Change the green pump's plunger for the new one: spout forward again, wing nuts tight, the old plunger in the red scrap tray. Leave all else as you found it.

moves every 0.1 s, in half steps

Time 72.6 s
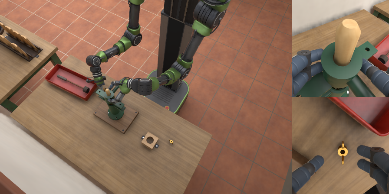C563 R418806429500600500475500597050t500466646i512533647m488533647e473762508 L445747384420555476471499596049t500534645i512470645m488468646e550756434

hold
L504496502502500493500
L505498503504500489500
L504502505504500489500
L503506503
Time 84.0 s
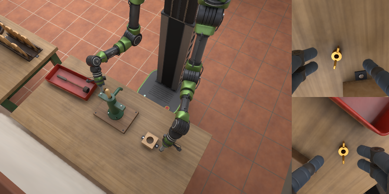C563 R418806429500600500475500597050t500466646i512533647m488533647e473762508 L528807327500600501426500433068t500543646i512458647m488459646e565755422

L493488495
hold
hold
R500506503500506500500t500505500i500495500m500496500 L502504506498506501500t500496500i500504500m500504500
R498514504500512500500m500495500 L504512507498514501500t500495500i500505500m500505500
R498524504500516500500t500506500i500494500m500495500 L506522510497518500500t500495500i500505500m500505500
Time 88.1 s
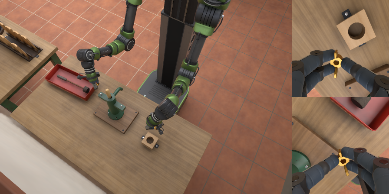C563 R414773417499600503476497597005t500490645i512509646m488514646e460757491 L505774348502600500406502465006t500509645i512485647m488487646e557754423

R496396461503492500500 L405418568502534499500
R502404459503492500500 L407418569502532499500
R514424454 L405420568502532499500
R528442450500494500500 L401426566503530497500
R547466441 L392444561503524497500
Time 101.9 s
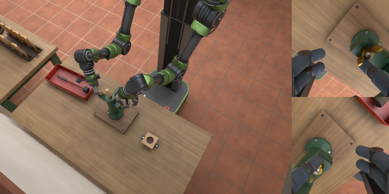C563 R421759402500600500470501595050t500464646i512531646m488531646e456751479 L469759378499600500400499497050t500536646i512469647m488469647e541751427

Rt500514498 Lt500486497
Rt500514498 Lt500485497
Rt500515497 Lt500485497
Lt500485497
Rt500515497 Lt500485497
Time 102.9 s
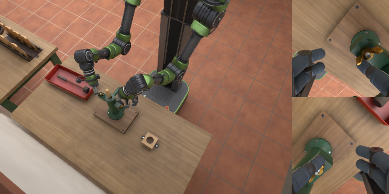C563 R421759402500600499470501596046t500468646i512531646m488531646e456751479 L469759378499600500400499497047t500533646i512469647m488469647e541751427

R504498499t500514497 L503498500
R505498490t500514497 L495498504
R506492482 L488492505
R507484481 L485484505t500489497
R505464488t500506498 L491464502t500494498
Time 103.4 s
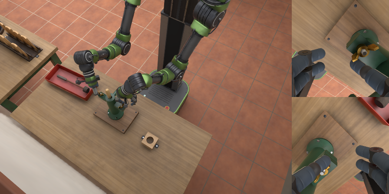C563 R421758399500600500470500595036t500478644i512531646m488531646e455750477 L467758379500600500400500496035t500522644i512469647m488469647e539750427

R503446497497500500500t500501500 L499448498t500499499
R496438514492500497500t500496501 L516440491499500508500t500504501
R486442530487500490500t500490502 L535442486501500517500t500510502
R478446551479500484500t500490502 L559444476505500527500t500511502
R471442564472500479500 L575442470506500535500
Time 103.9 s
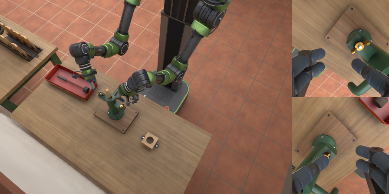C563 R419747402505600493471508595042t500472645i512531646m488531646e451748477 L471747376491600501400492496041t500527645i512469647m488469647e540749423

R467442573468500478500 L584440465507500539500t500504501
R466442574468500478500t500498500 L585442467507500539500
R471452562473500481500 L572452470504500533500
R476462546480500486500 L554464477504500526500
R488478529487500490500 L534478487
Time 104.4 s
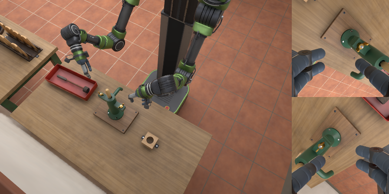C563 R413736416519594471474533591045t500468645i512531646m488531646e444750487 L486736369466594505406466495045t500531645i512469647m488469647e552751419

L516488494501500507500
R500496506
hold
hold
hold
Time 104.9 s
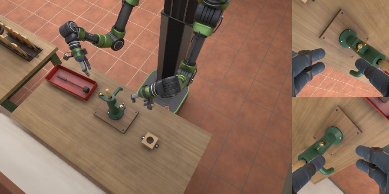C563 R412734417521593468474536590045t500468645i512531646m488531646e444750488 L488734368463593506407463495045t500531645i512469647m488469647e553752419

hold
hold
hold
hold
hold
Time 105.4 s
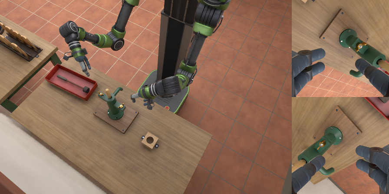C563 R412734417521593469474536590045t500468645i512531646m488531646e444750488 L488734368463593506407463495045t500531645i512469647m488469647e553752419

done
